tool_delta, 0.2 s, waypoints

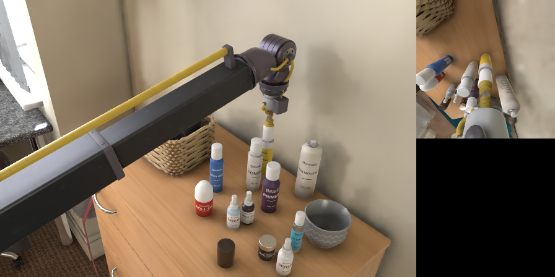R 154 503 805, 0 100 0, 84 0 54, 0. Camera 667, 0 56 83, 100 0 0

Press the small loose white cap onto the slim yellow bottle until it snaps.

R500502519500500500500
